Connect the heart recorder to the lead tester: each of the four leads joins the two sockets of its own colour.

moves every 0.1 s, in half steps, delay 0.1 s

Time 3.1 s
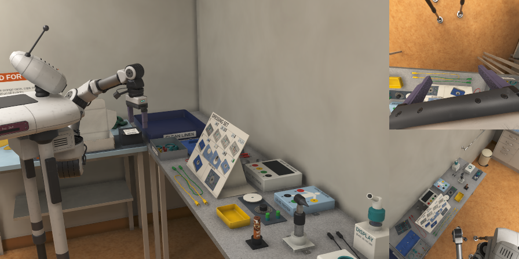C517 R435635720500600500441500581110e360615755

hold
R500496500
R500486500e500486500
R500472500e500470500
R500456500e500456500
R500446500e501452498
R500442500e503450497
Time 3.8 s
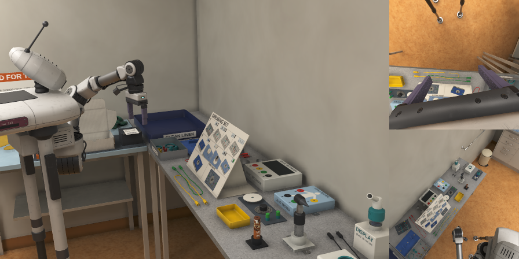C517 R435630720500600500441500581110e360610755

R500450500e501454498
R500458500e500458500
R500460500e500460500
R500462500e500460500
R500460500e500460500
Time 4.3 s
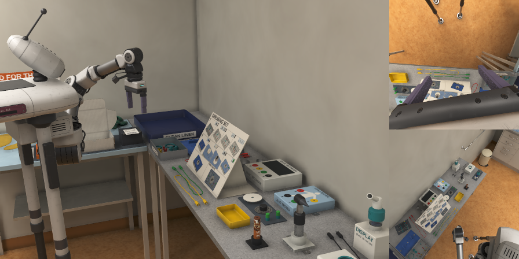C517 R435617720500600500441500581110e360596755

R500460500e499460502
R500458500e500458500
R500460500e499458502
R500460500e499456502
R500462500e497456503
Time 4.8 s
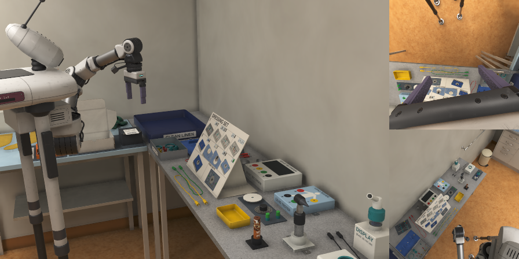C517 R435608720500600500441500581110e360588755

R500472500e497466503
hold
hold
hold
hold
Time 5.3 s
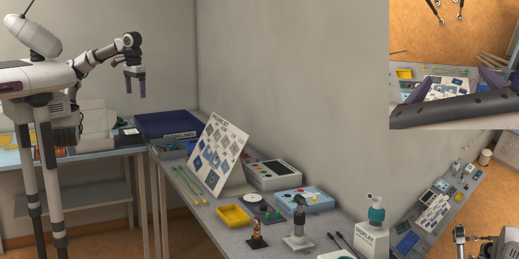C517 R435602720500600500441500581110e360581755

hold
hold
B503500498
B511501494
B523502487
B535502480
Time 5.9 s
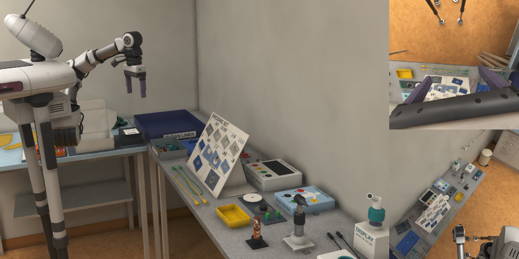C517 R436602720501600500441500581110e362581756

B547502474
B557503468
B564503464
B568503461
B571503460
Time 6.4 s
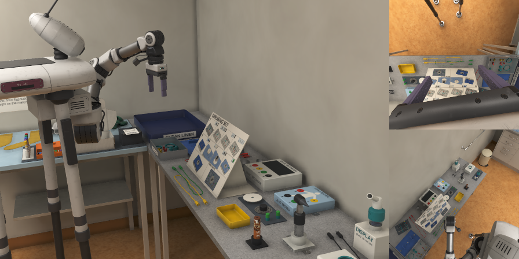C517 R461602723501600500449500586110e391581766

B571503460
B569503461
B564503463
R498498499 B557503467
B548502472
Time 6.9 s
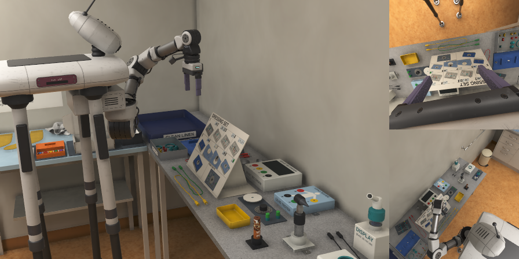C517 R502602724500600500463500593110e442581777

B538502479
B526502485
B513501493
hold
hold
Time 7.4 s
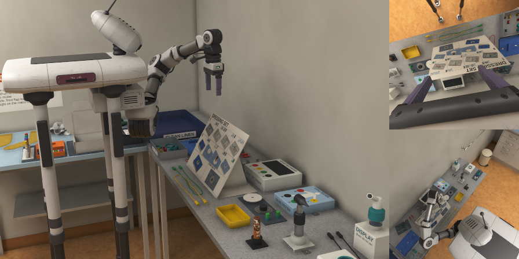C517 R518602723500600500468500595110e457581779

hold
hold
hold
hold
R502504510499494502460
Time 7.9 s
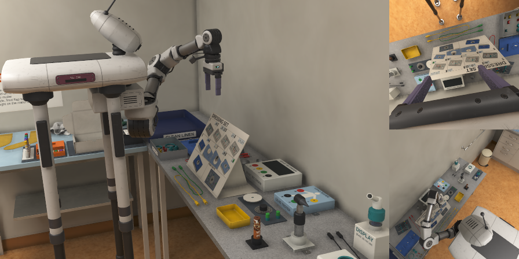C517 R517602722500600500468500595110e456581779

R506512521499488504460
R515524541496478507460
R520532557495468512500
R526538572491458513460
R529544580491454513460e484518513
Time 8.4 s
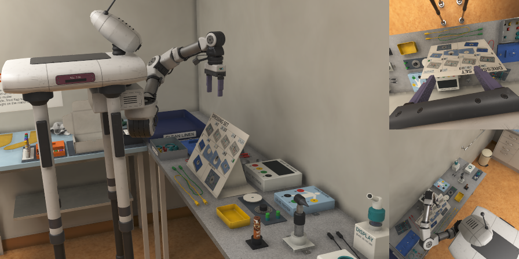C517 R520607731494600497452500588077e454584781

R531546584491452513460e486518514
R529548583491452513463e491520513
R529548583488452511500e494526516
R529550583487452510500e494530516
R531548584487452510500
